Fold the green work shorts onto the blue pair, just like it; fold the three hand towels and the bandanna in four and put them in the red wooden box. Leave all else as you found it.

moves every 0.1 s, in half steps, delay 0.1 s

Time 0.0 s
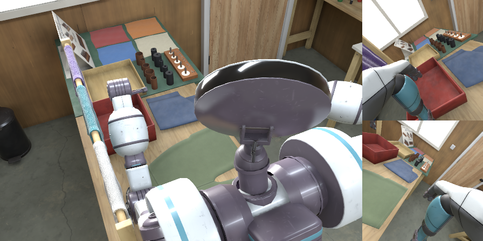C546 R584756501500600499462501592119t521486652i530630654m506630655e693691418 L427753516500600500538500408119t521513652i530370654m506370654e458760399

hold
E509495
E530482
E562463
E597443
E627426
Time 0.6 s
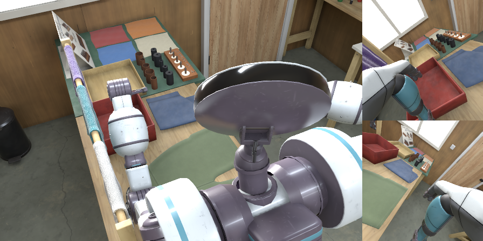C546 R584756501500600499462501592119t521486652i530630654m506630655e693691418 L427753516500600500538500408119t521513652i530370654m506370654e458760399

E648414
E656409
E652411
E634421
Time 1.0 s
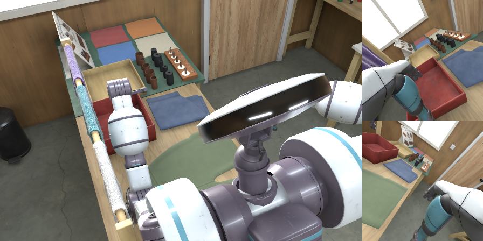C546 R584756501500600499462501592119t521486652i530630654m506630655e693691418 L427753516500600500538500408119t521513652i530370654m506370654e458760399

E606438
E570459
hold
hold
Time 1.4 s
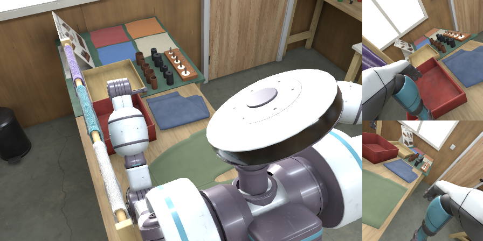C546 R584756501500600499462501592119t521486652i530630654m506630655e693691418 L427753516500600500538500408119t521513652i530370654m506370654e458760399

hold
hold
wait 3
E493500
E475501
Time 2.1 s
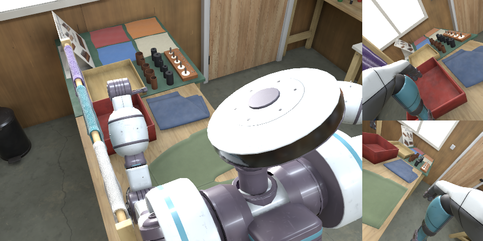C546 R584756501500600499462501592119t521486652i530630654m506630655e693691418 L427753516500600500538500408119t521513652i530370654m506370654e458760399

E450502
E421504
E393505
E368506
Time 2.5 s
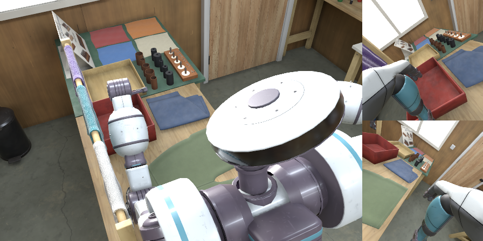C546 R584756501500600499462501592119t521486652i530630654m506630655e693691418 L427753516500600500538500408119t521513652i530370654m506370654e458760399

E347506
E331507
E321507
E318508
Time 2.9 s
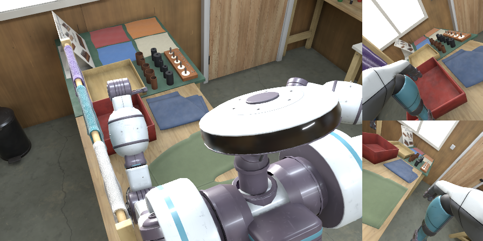C546 R584756501500600499462501592119t521486652i530630654m506630655e693691418 L427753516500600500538500408119t521513652i530370654m506370654e458760399

E320508
E329507
E343506
E363505
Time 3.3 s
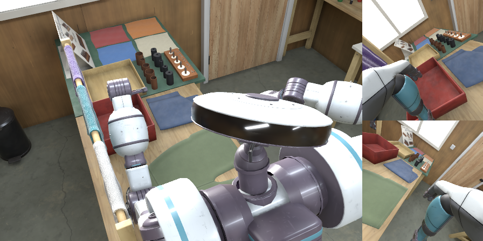C546 R584756501500600499462501592119t521486652i530630654m506630655e693691418 L427753516500600500538500408119t521513652i530370654m506370654e458760399

E387505
E415504
E446503
hold
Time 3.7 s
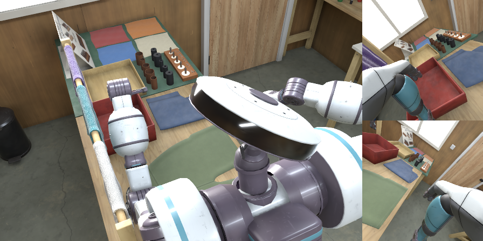C546 R584756501500600499462501592119t521486652i530630654m506630655e693691418 L427753516500600500538500408119t521513652i530370654m506370654e458760399

hold
hold
hold
hold
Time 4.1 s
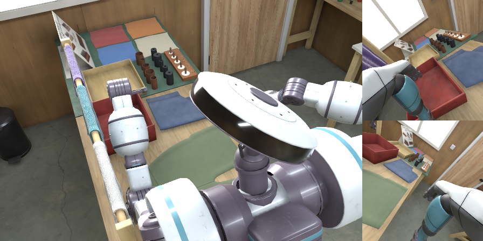C546 R584756501500600499462501592119t521486652i530630654m506630655e693691418 L427753516500600500538500408119t521513652i530370654m506370654e458760399

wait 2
E509500
E529502
E559504
E592507
E623510
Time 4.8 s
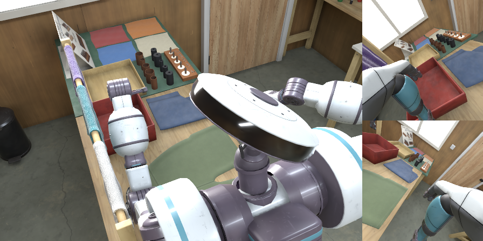C546 R584756501500600499462501592119t521486652i530630654m506630655e693691418 L427753516500600500538500408119t521513652i530370654m506370654e458760399

E647512
E663513
E669514
E666513
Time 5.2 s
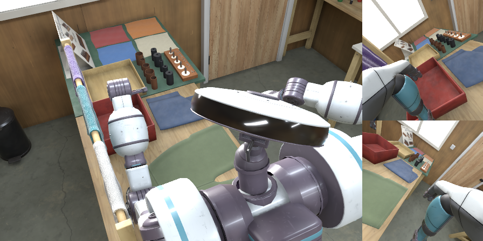C546 R584756501500600499462501592119t521486652i530630654m506630655e693691418 L427753516500600500538500408119t521513652i530370654m506370654e458760399

E654512
E633511
E605508
E571506
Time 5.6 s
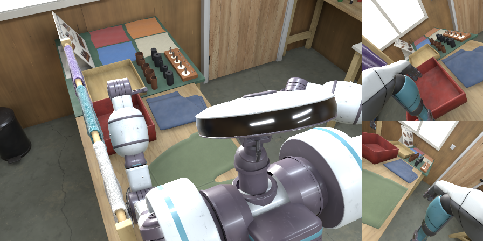C546 R584756501500600499462501592119t521486652i530630654m506630655e693691418 L427753516500600500538500408119t521513652i530370654m506370654e458760399

hold
hold
hold
hold
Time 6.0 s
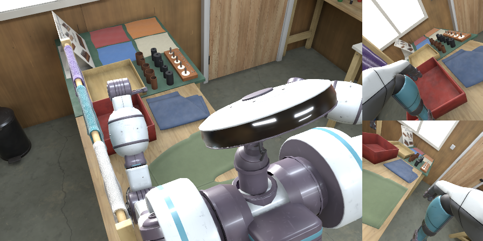C546 R584756501500600499462501592119t521486652i530630654m506630655e693691418 L427753516500600500538500408119t521513652i530370654m506370654e458760399

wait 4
B500499501
B499498502
B498496502
B498495503
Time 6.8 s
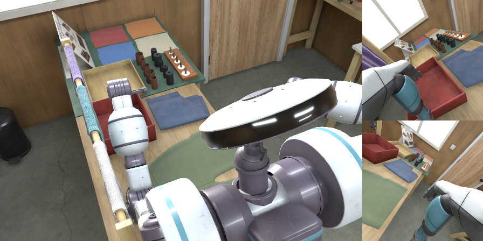C546 R583756501500600499462501592119t521486652i530630654m506630655e693691418 L427753515500600500539500408119t521513652i530370654m506370654e459760399

B498494504
B498493505
B497492505
B497492506
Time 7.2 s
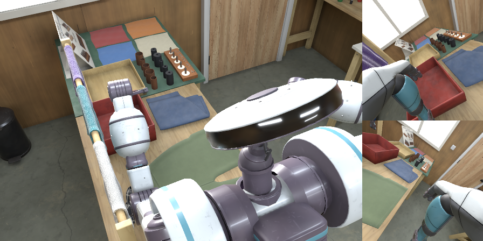C546 R584756501500600499460501592119t521486652i530630654m506630655e695691420 L428753514500600500540500408119t521513652i530370654m506370654e461760398

B496491506
B496490507
B496489507
B496490507
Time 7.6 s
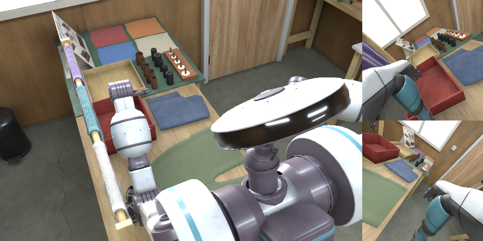C546 R585756502500600499459501591119t521486652i530630654m506630655e697691422 L429753512500600500541500409119t521513652i530370654m506370654e463760397

B496490507
B496490507
B496489507
B496490507
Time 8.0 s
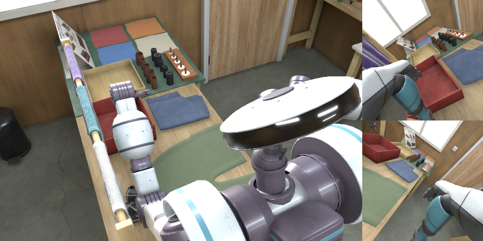C546 R586756503500600499457501590119t521486652i530630654m506630655e700691426 L430753510500600500543500410119t521513652i530370654m506370654e467760395

B496490507
B497491506
B497492505
B497493505
